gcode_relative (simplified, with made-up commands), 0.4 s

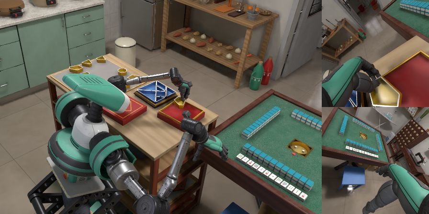R 393 -458 259, 1 1 -100, 94 -33 0, 96, tips 15 -12 123, 21 106 124, 4 106 125, -13 107 122, -28 104 102. L 758 142 65, -5 -3 -100, -97 -24 6, 0, tips 15 -40 124, 24 -53 125, 5 -53 125, -10 -43 56, -22 -42 51. Base. Camera -366 -1108 1194, 49 64 -58, 82 -57 6

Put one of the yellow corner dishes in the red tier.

T2 G91 G1 X0.0 Y0.0 Z0.0 A0.0 B0.0 C0.0 S4.0
T2 M100 (thumb) -1.6 19.6 6.5
T2 M100 (index) 3.0 -11.5 3.0
T2 M100 (middle) 0.2 -9.2 3.6
